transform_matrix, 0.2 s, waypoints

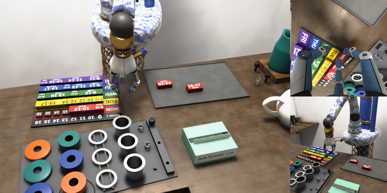R 513 73 75, -6 -3 -100, 98 20 -7, 38, tips 0 -36 147, 19 12 146, -19 11 146. Base. Camera 1272 171 706, -75 -2 -66, -4 100 1
matrix: -0.205 0.977 -0.064 0.513 0.979 0.203 -0.030 0.073 -0.016 -0.069 -0.998 0.075; gripper: 0.038; thumb: 0.000 -0.036 0.147; index: 0.019 0.012 0.146; middle: -0.019 0.011 0.146
base: 0.000 0.000 0.000

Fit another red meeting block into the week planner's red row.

matrix: -0.216 0.974 -0.074 0.483 0.976 0.214 -0.027 0.126 -0.011 -0.078 -0.997 0.075; index: 0.020 0.012 0.146; middle: -0.020 0.012 0.146
